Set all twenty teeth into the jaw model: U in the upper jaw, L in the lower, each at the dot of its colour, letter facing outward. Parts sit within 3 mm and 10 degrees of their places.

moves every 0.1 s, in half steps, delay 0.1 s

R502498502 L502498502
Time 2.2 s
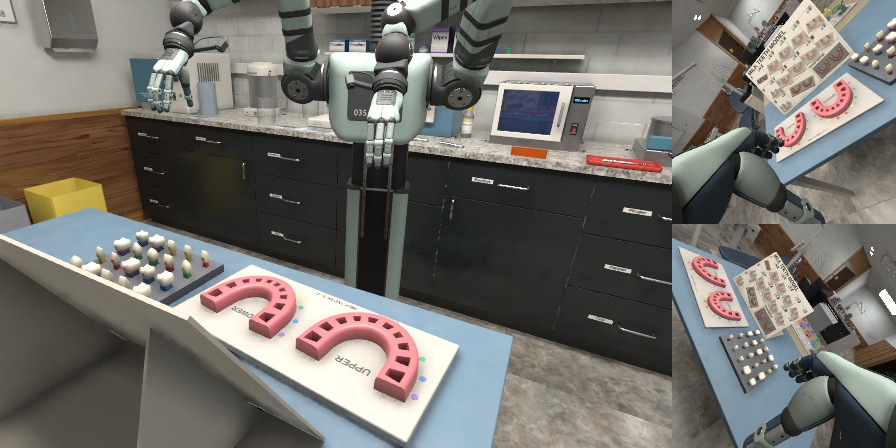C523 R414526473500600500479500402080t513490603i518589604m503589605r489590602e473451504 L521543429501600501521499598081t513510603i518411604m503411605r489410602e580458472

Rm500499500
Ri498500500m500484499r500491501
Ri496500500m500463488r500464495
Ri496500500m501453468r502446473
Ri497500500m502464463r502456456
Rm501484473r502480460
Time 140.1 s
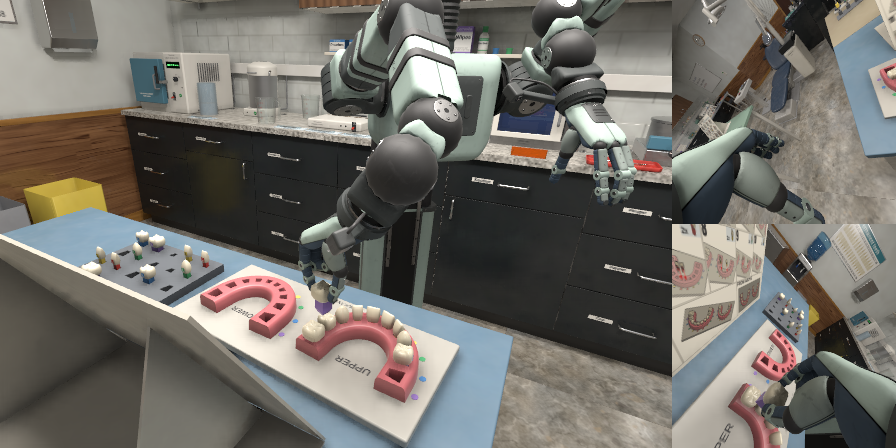C523 R500569356499600498427500568014t513521604i513556605m505538553r492536548e528489405 L590543385500600501480499598081t513510603i518411604m503411605r489410602e627457449

R585506445498476500500
R570518455498482498500
R546532472500488498500
R522536488500492500500
R506530498
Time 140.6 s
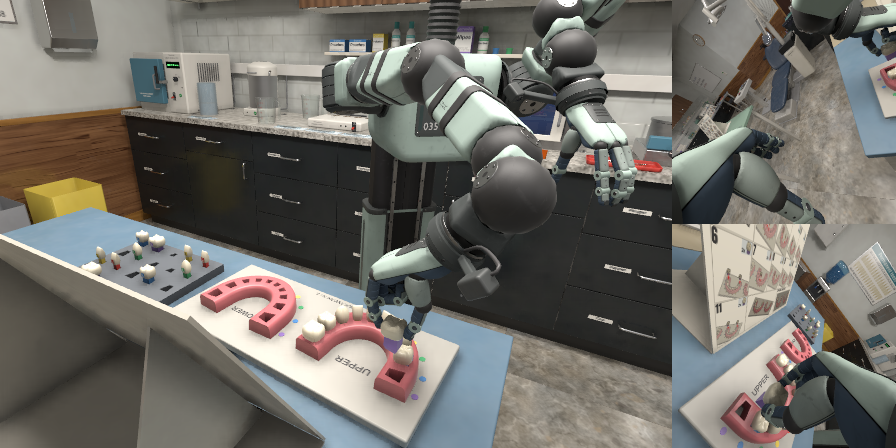C523 R520573343499600499415500552014t513521604i513556605m505538553r492536548e536507403 L591543385500600501480499598081t513510603i518411604m503411605r489410602e627457449

R500520502
R498514504
R498508504
hold
hold
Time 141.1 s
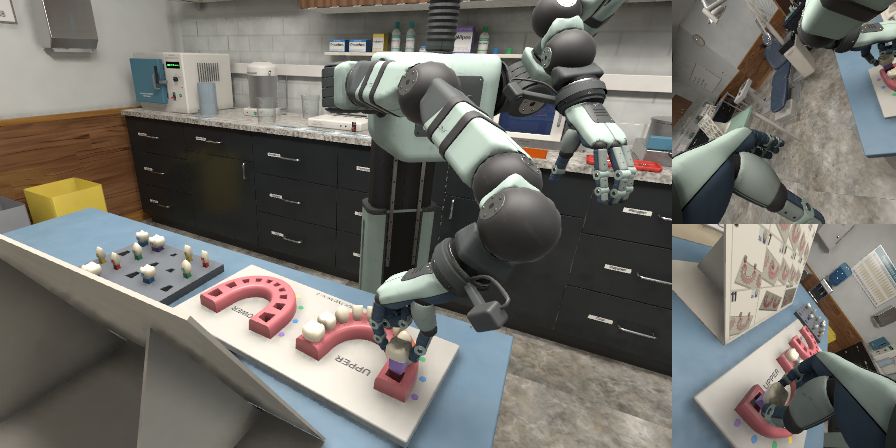C523 R521579342499600499414500551014t513521604i513556605m505538553r492536548e536513403 L590543385500600501480499598081t513510603i518411604m503411605r489410602e627457449

hold
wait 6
R498498506
hold
R498498506
hold
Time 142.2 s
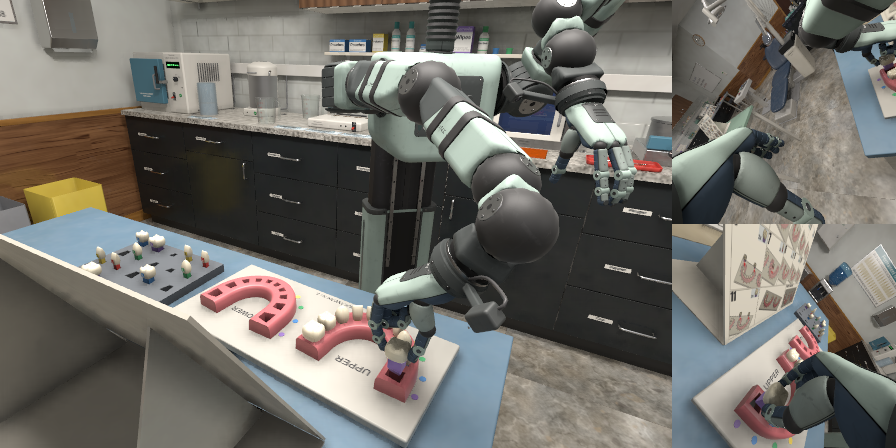C523 R521579342499600499414500551014t513521604i513556605m505538553r492536548e536512403 L590543385500600501480499598081t513510603i518411604m503411605r489410602e627457449

hold
R498500504502500496500
R498504504502500492500
R498508504502500494500
R498512504
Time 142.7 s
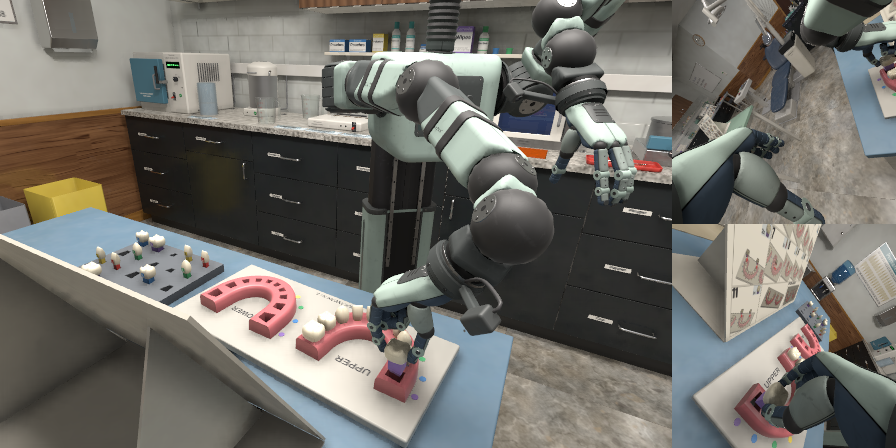C523 R521580342503600500414502551014t513521604i513556605m505538553r492536548e535512402 L590543385500600501480499598081t513510603i518411604m503411605r489410602e627457449

R500518504t503515496r500501499
R500520504
R498518504
R498516504
R500510504
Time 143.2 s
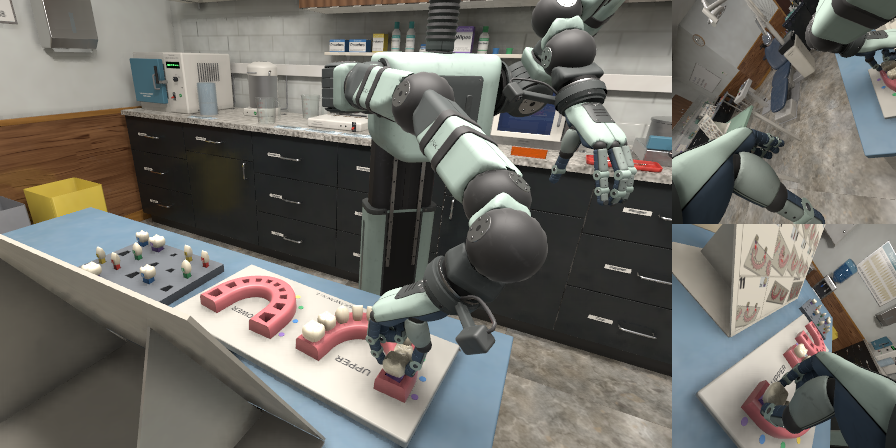C523 R521585342503600500414502551014t514521604i513556605m505538553r492536547e533517402 L590543385500600501480499598081t513510603i518411604m503411605r489410602e627457449

R500504504
hold
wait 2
Rt500507498i500493498
Rt500499500i500499500
Ri500501500
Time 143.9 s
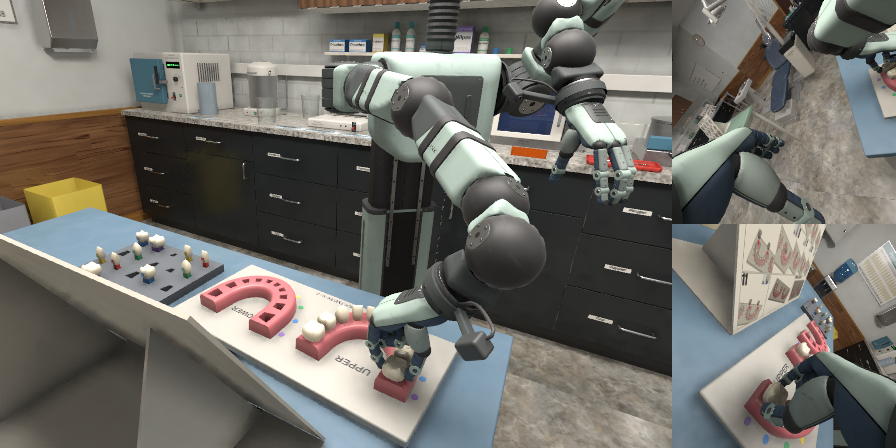C523 R521586342503600500414502551014t514521604i513557605m505538553r492536547e533517402 L590543385500600501480499598081t513510603i518411604m503411605r489410602e627457449

hold
Rt501500500i500501500
Rt500499500
Rt500495500i500505500
Rt499495500i500506500m500499504r500499504
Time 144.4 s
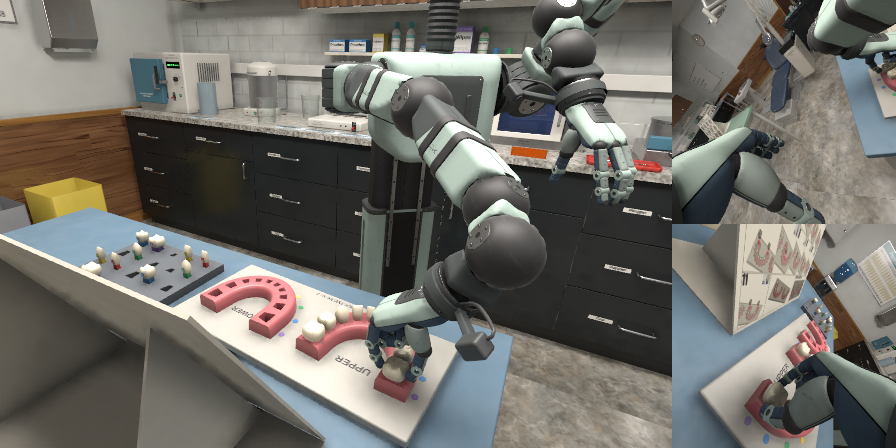C523 R521586342503600500414502551017t514518604i513559605m505538553r492536547e533517402 L590543385500600501480499598081t513510603i518411604m503411605r489410602e627457449

Ri500505500m500500505
Rt499499500i500502500m500500505r500499504
R498492504m500500505r500499504
R498482506m500499504r500499504
R496466508500498500500m500499503r500499504
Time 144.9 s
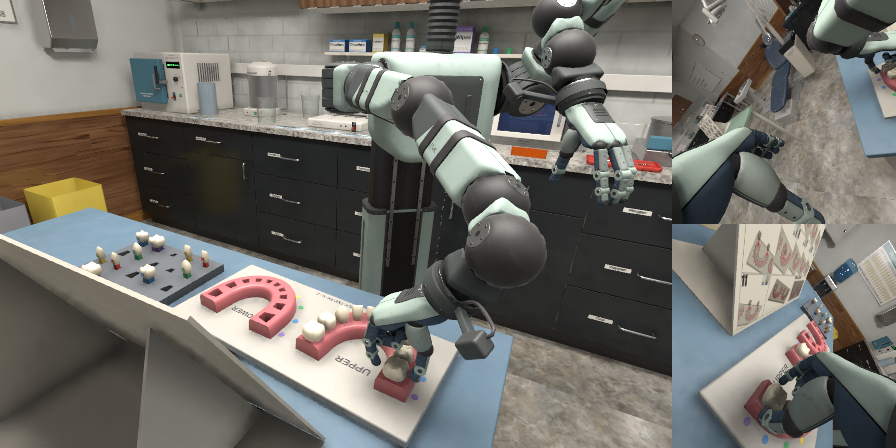C523 R521585342503600500414502551024t513514604i513565606m505537560r492535552e533517402 L590543385500600501480499598081t513510603i518411604m503411605r489410602e627457449

R490450510500494500500m500500502
R470448520500490500500
R440458537498482500500
R419474551500474500500
R407486559500468500500
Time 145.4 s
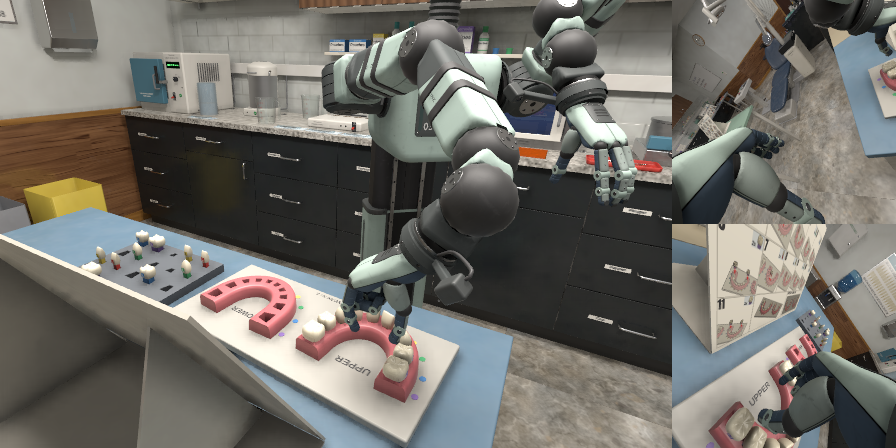C523 R512575347503600499409503541023t513514604i513565606m505537562r492534555e535499405 L591543385500600501480499598081t513510603i518411604m503411605r489410602e627457449

R403496559500466500500
R403498559500464500500
R405500559500462502500
R405498559498462502500
R405498559498464500500e474468512
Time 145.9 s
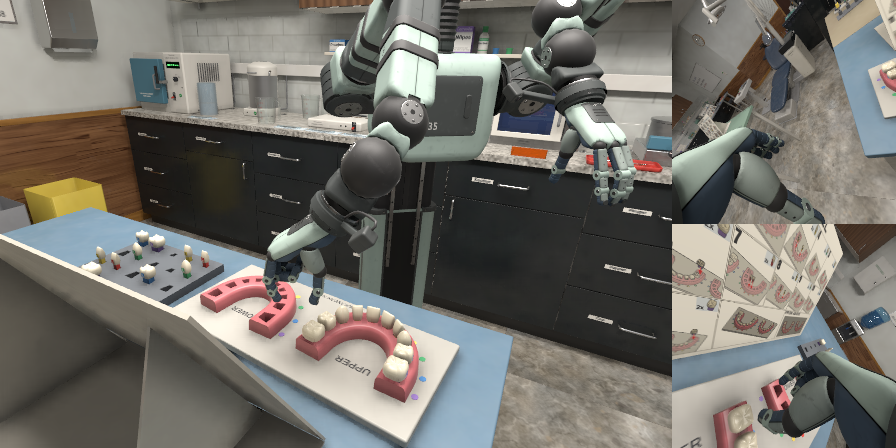C523 R483574364502600500400502506023t513514604i513565606m505537562r492534555e527476412 L590543385500600501480499598081t513510603i518411604m503411605r489410602e627457449

R405498557500464500500
R405498557500462502500
R405498557498462502500
R405498557498464500500
R405498555498464500500
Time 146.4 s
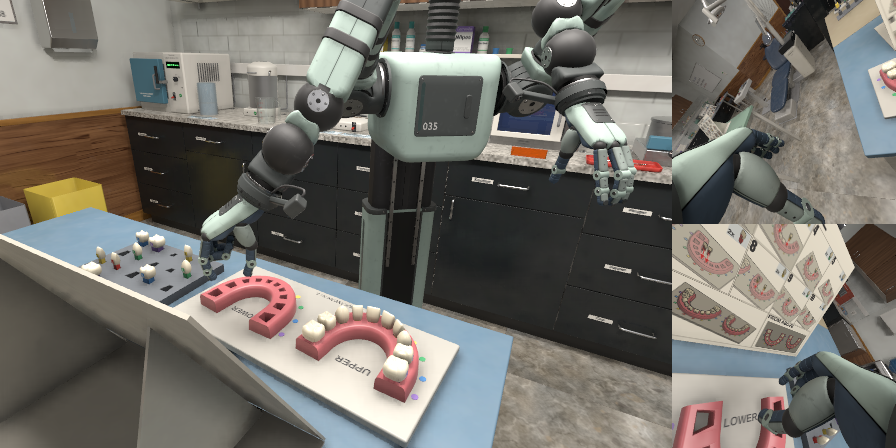C523 R460574378502600501403502475023t513514604i513565606m505537562r492534555e518470413 L590543385500600501480499598081t513510603i518411604m503411605r489410602e627458449

R403498555498462500500
R405498557498462500500
R405498557498462502500
R405498557500462502500
R405498557500462502500e392510539
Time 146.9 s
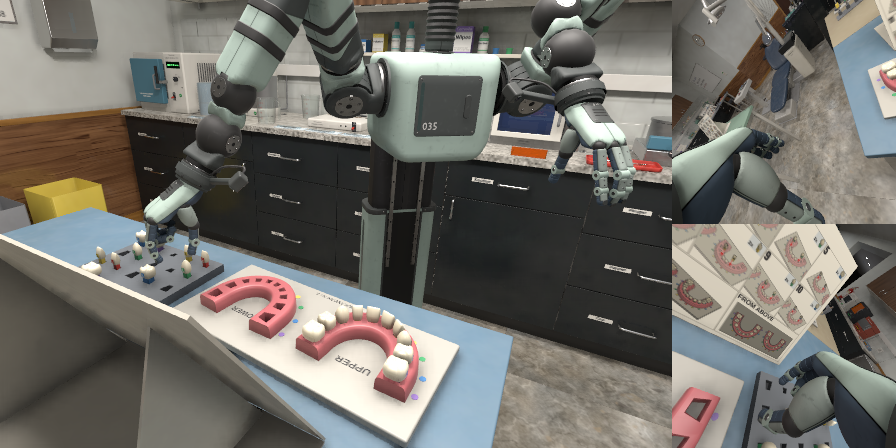C523 R431574394501600500419501441023t513514604i513565606m505537562r492534555e484466420 L590543385500600501480499598081t513510603i518411604m503411605r489410602e627458449

R405496557498462502500e398518541
R407496557498464502500
R407498557500466500500
R413502553500468500500
R424508547498474502500
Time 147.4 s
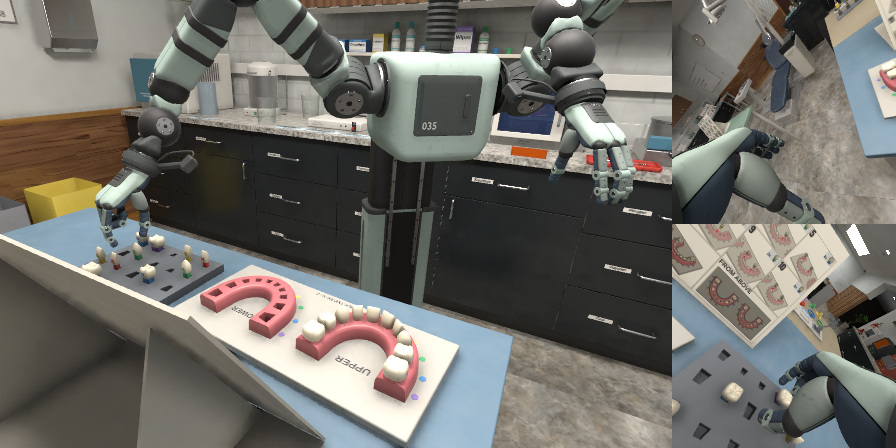C523 R408574407501600501440501420023t513514604i513565606m505537562r492534555e463471430 L590543385500600501480499598081t513510603i518411604m503411605r489410602e628458449

R446516535498480502500
R470522520500486500500
R486522510
R496516506
R502510504
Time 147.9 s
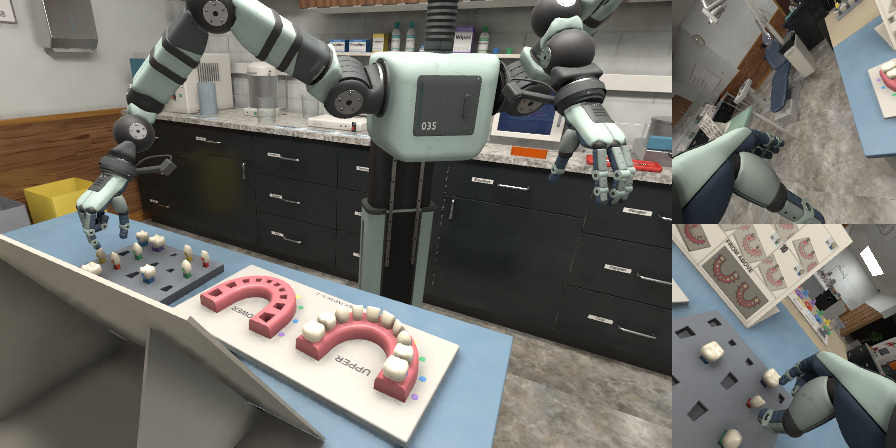C523 R398580414501600500452501413023t513514604i513565606m505537562r492534555e450480438 L590543385500600501480499598081t513510603i518411604m503411605r489410602e628458448

hold
hold
hold
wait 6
R502498500
hold
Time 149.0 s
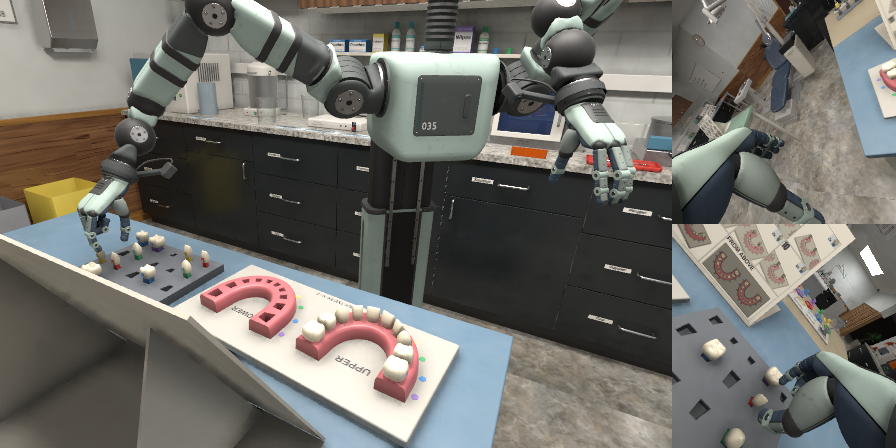C523 R398581414500600500451500413023t513514604i513565606m505537562r492534555e450481438 L590543385500600501480499598081t513510603i518411604m503411605r489410602e628458449

hold
hold
R504510502t500503500i500496500
R504524500498498502500t500505500i500495500
R502530500i500494500
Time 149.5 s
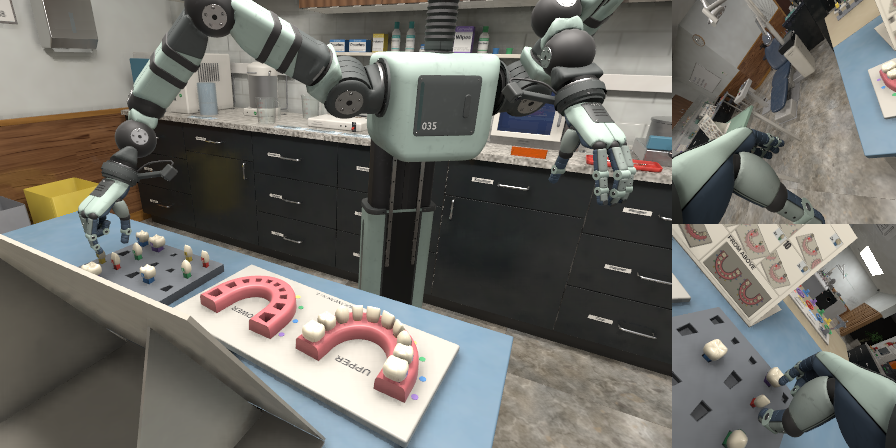C523 R398583413500600500451500413021t513516604i513563606m505537562r492534555e449482438 L590543385500600501480499598081t513510603i518411604m503411605r489410602e628458449

R502530502t500504500
R502524502i500496499
R502516504t500507499i501492498m500500498r500500498
Rt500501500i500499500m499500500r500499500
Rt500503500i500497500r500499500
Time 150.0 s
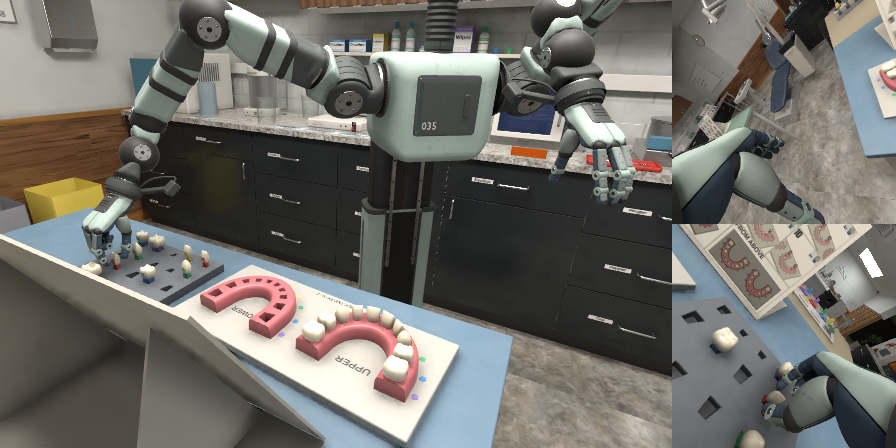C523 R398589413500600500452499412010t513523604i513554604m505537561r492534555e446487438 L590543385500600501480499598081t513510603i518411604m503411605r489410602e628458449

Rt499498501i499504501m500500501r500500501
hold
hold
Rt500503500i500498500
R502498502t500507500i500495500
hold
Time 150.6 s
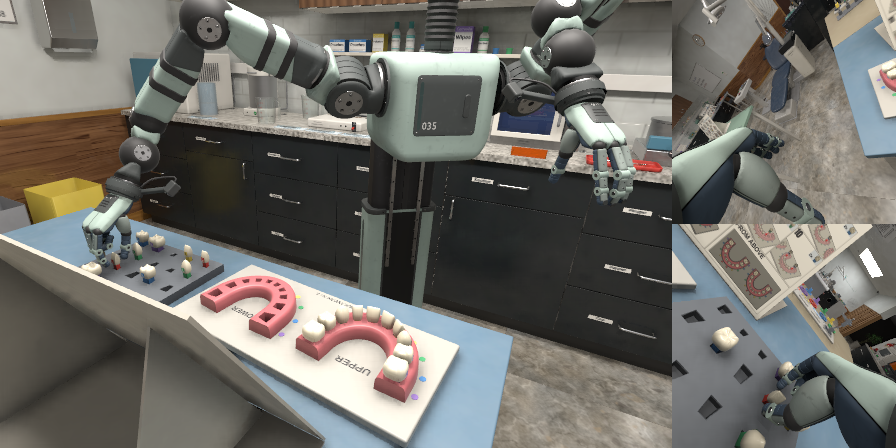C523 R398589413500600500452499412011t512523605i513556605m505537562r492534555e446487438 L590543385500600501480499598081t513510603i518411604m503411605r489410602e628458448

Rt500506500i500495500
Rt500506500i500495500
Rt500506500i501495500
R502496502t500504499i500497499
R502482502t501509497i502492497m500500499r500500499
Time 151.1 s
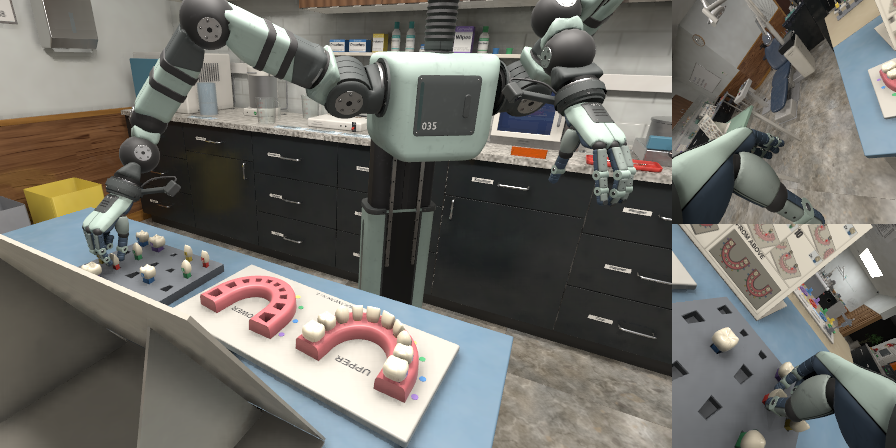C523 R398589413500600500452499412002t512529606i513551606m505537562r492534555e447487438 L590543385500600501480499598081t513510603i518411604m503411605r489410602e628458449

R502466502500502500500t501514494i502487494m500500497r500500497
R506452502500514500500t502515494i503486495
R510446502500528500500i502485495m500500497
R516450498500536500500i502486495m500500497r500500498
R522458496500538500500i502485495r500500498
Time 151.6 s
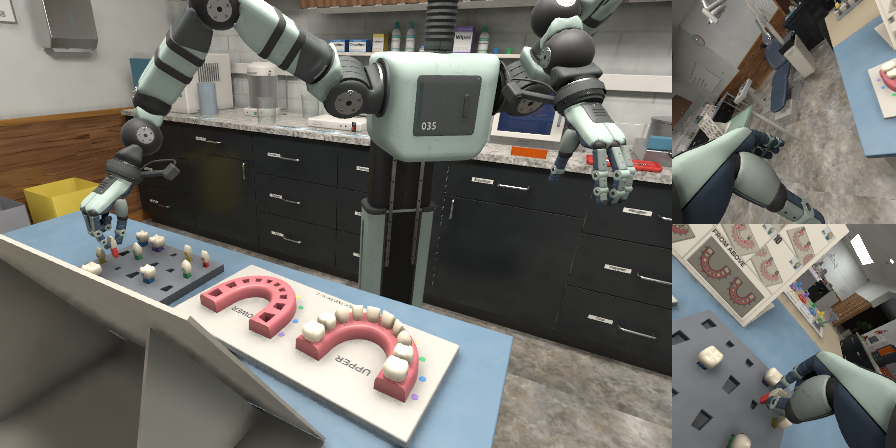C523 R399579413500600500440500420000t513531604i513550605m505537559r492534553e452479436 L590543385500600501480499598081t513510603i518411604m503411605r489410602e628458449

R526468496500540500500t502515495m500500497r500500498
R528476496500540500500
R532482496500540500500m500500498r500500498
R534484496500538500500m500500498
R536488496500538500500
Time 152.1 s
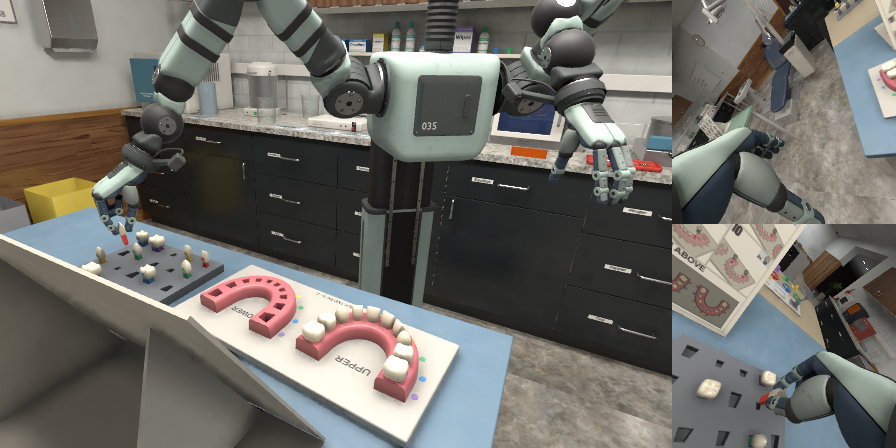C523 R407572411500600499415499447000t513530605i514550606m505537555r492534550e466469430 L590543385500600501480499598081t513510603i518411604m503411605r489410602e627458448

R538492496500540500500m500501498r500501498
R538494496500540500500
R536496496500540500500
R536496494500540500500
R538498494500540500500r500501499
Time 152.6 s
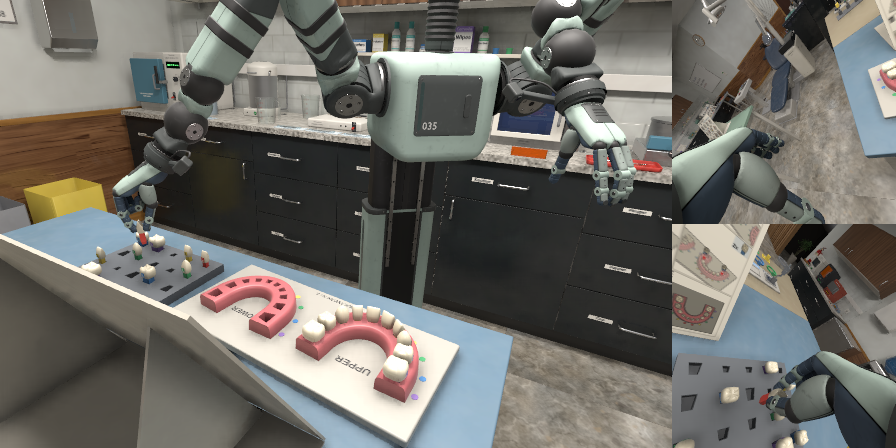C523 R417570409499600499401499484001t513531605i514550606m505538553r492535547e484466420 L590543385500600501480499598081t513510603i518411604m503411605r489410602e627458449

R538498496500540500500
R538498496500538500500
R538498496500538500500
R536498494500540500500
R536498494500540498500
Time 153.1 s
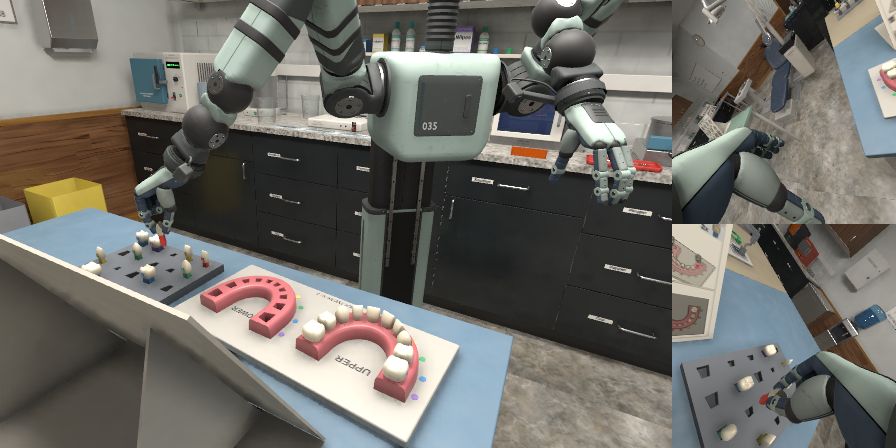C523 R427570407499600499402499521001t513531605i514550606m505538553r492536547e495468415 L590543385500600501480499598081t513510603i518411604m503411605r489410602e627457449

R538498494500540498500t503515494
R538498494500538500500
R536498494500538500500
R536498494500540500500
R538498496500540500500
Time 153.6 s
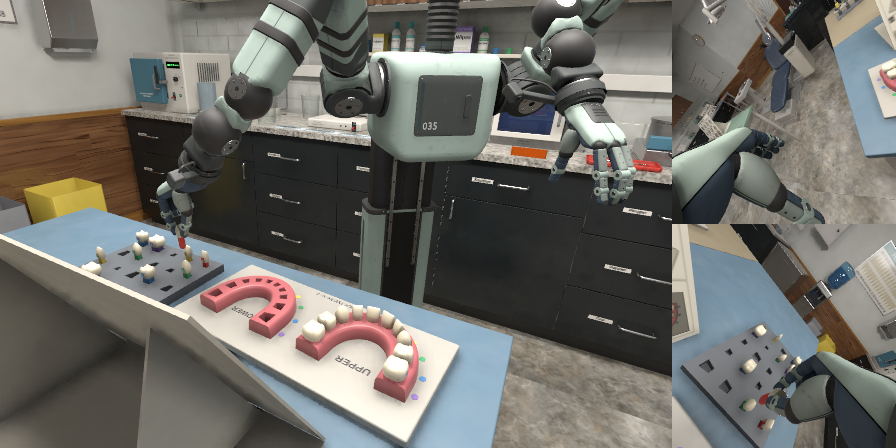C523 R436570404499600499416500555001t513531604i514550606m505538553r492536547e500469414 L590543385500600501480499598081t513510603i518411604m503411605r489410602e627457449

R538498496500538500500
R536498494500538500500
R536498494500540500500
R538498494500540500500
R538498496500538500500
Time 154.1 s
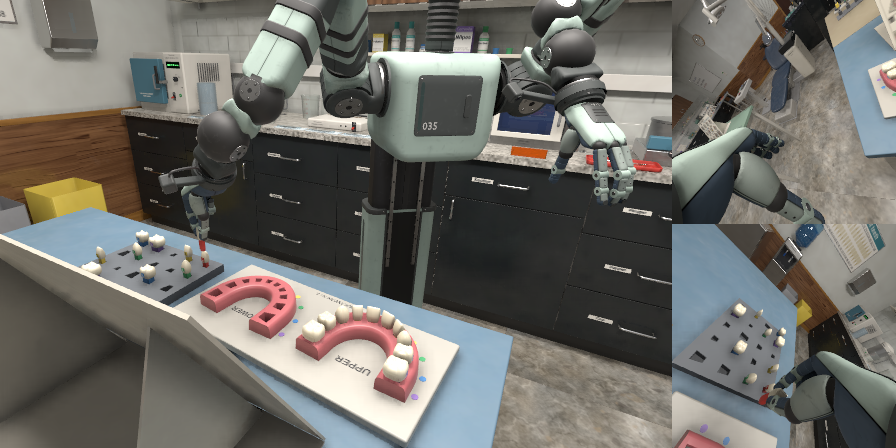C523 R445570402499600499439500579001t513531604i514550606m505538553r492536547e500469413 L590543385500600501480499598081t513510603i518411604m503411605r489410602e627457449

R536498496500538500500
R536498496500540500500
R536498494500540498500
R536498494500538500500t503514495
R536498494500538500500
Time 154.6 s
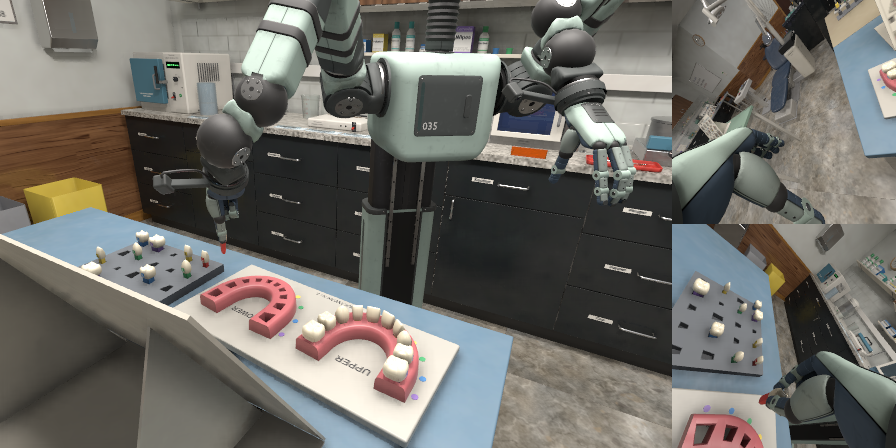C523 R455570400499600500474500597001t513531604i514550606m505538553r492536547e495470414 L590543385500600501480499598081t513510603i518411604m503411605r489410602e627457449

R538498496500540500500
R538498496500540500500
R538498494498538500500
R538500494498538500500
R542504494500538500500
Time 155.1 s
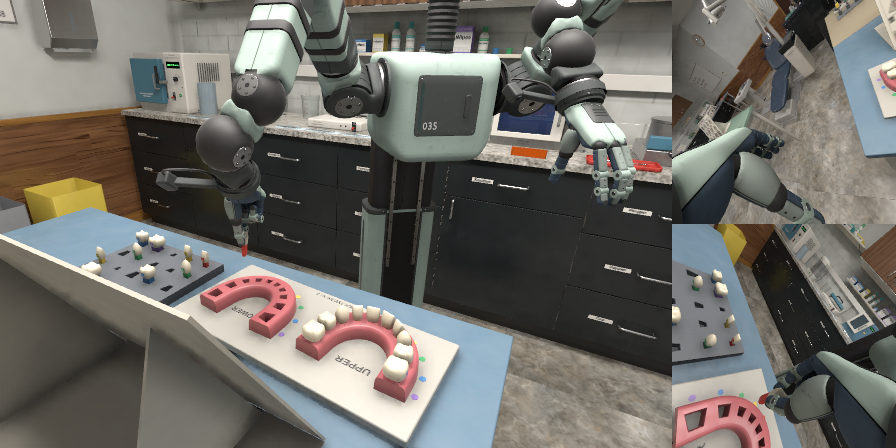C523 R464570398499600500507500600001t514531605i514550606m505538553r492536547e488470415 L590543385500600501480499598081t513510603i518411604m503411605r489410602e627457449

R542508494500538500500
R536520496500536498500
R528530498500532500500
R516534500500518500500
R506528502498506500500
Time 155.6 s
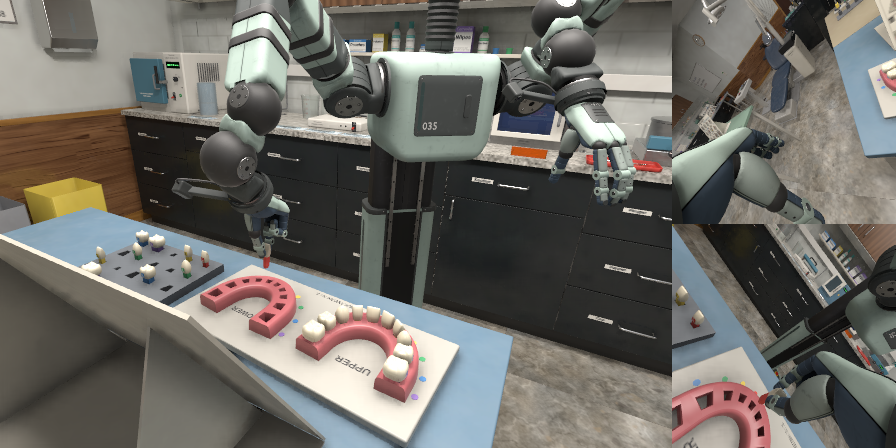C523 R473576396499600501539500592001t514531605i514550606m505538553r492536547e475476417 L590543385500600501480499598081t513510603i518411604m503411605r489410602e627457449

R502520502
R502510502
R502504504
hold
hold
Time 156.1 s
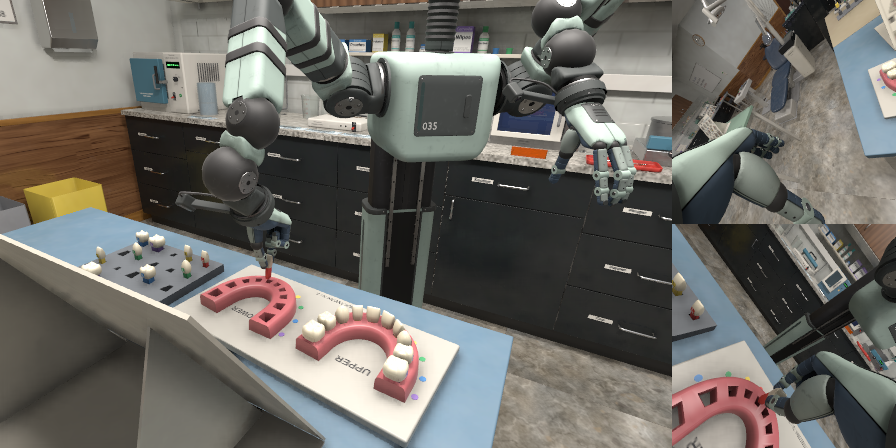C523 R473580396499600500539501592001t514531605i514550606m505538553r492536547e474478416 L590543385500600501480499598081t513510603i518411604m503411605r489410602e627457449

hold
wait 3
R500502498512500490500e500530482
R500506496520500482500
R500510498516500486500
R500512500
